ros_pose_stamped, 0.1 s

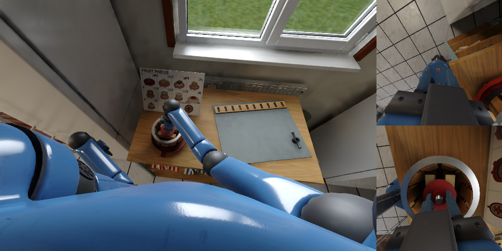R 473 180 136, -2 21 -98, 100 9 0, 33. L 268 484 125, -1 0 -100, 82 -57 -1, 36. Base. Camera 95 8 910, 47 6 -88, 12 -99 0
right_pose: {position: {x: 0.4731, y: 0.1795, z: 0.1358}, orientation: {x: -0.670, y: -0.735, z: -0.070, w: 0.077}}
right_gripper: {position: 0.0330}
left_pose: {position: {x: 0.2683, y: 0.4839, z: 0.1245}, orientation: {x: -0.887, y: -0.462, z: 0.004, w: 0.003}}
left_gripper: {position: 0.0355}
base: {forward: 0.0000, left: 0.0000, turn_left: 0.000}

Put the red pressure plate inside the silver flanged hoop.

right_pose: {position: {x: 0.4724, y: 0.1795, z: 0.1346}, orientation: {x: -0.670, y: -0.735, z: -0.071, w: 0.077}}
right_gripper: {position: 0.0460}
left_pose: {position: {x: 0.2681, y: 0.4838, z: 0.1246}, orientation: {x: -0.887, y: -0.462, z: 0.004, w: 0.003}}
